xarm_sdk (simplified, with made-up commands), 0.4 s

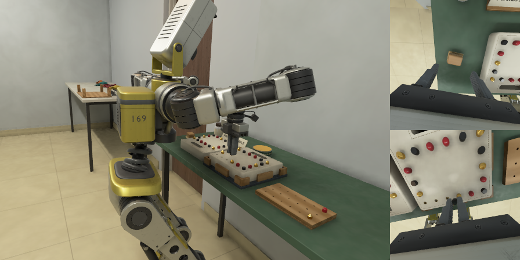R 297 -54 91, 0 0 -100, 18 -98 0, 12. L 303 436 109, 0 0 -100, 0 -100 0, 76. Base. Camera -187 -879 429, 35 90 -27, 93 -35 5
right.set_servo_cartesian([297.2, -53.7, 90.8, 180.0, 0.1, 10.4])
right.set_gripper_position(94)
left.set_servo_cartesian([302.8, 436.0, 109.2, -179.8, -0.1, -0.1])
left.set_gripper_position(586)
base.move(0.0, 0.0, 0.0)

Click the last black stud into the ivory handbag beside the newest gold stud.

right.set_servo_cartesian([290.9, -31.5, 75.8, 180.2, 0.1, 10.4])
right.set_gripper_position(0)
left.set_servo_cartesian([302.7, 435.9, 109.3, -179.9, -0.1, -0.1])
base.move(0.1, 0.0, 0.0)
